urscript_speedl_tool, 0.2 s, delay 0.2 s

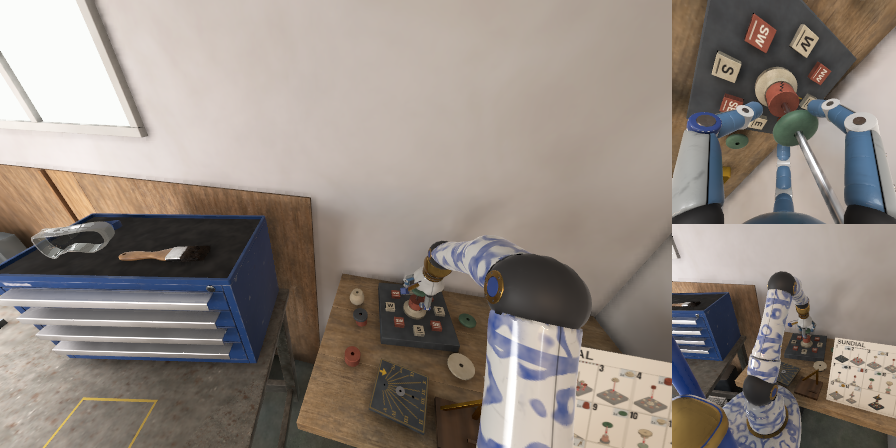R 287 627 554, 5 94 33, 9 -33 94, 60, tips 0 -36 146, 34 19 147, -34 19 147. Base. Camera 772, 0 53 85, 100 0 0

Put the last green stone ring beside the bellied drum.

speedl(in_tool([-0.007, 0.070, -0.205, 0.00, 0.00, 0.00]), a=5)
rq_move(173)
set_thumb([0.000, 0.000, 0.000])
set_index([-0.007, -0.001, -0.001])
set_middle([0.008, -0.002, -0.001])
set_base([0.000, 0.000, 0.00])
